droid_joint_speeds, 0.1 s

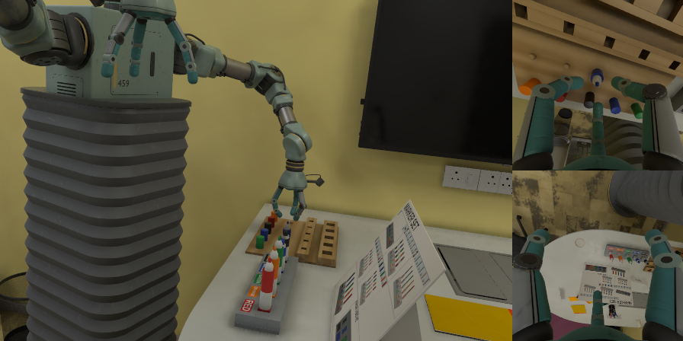R joints 112 52 -80 119 -114 135 112, 377 -241 517, 0 0 -100, 0 100 0, 142, tips 0 -82 147, 71 41 147, -71 41 147. L joints 71 75 -115 102 -123 57 -3, 342 467 86, 0 0 -100, 92 -39 0, 47, tips 0 32 146, 27 -16 146, -28 -15 146. Torso joints 489. Base. Camera 957 -818 534, -50 84 -21, 85 52 9

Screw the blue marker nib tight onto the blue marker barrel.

[0.00, 0.00, 0.00, 0.00, 0.00, 0.00, 0.01, 0.00, 0.000, 0.000, 0.000, 0.000, 0.000, 0.000, 0.000, 0.000, 0.000, -0.01, -0.02, 0.02, -0.06, 0.09, -0.01, 0.01, 0.67, 0.000, 0.000, 0.000, 0.000, 0.000, 0.000, 0.000, 0.000, 0.000, 0.000, 0.000, 0.000, 0.00]
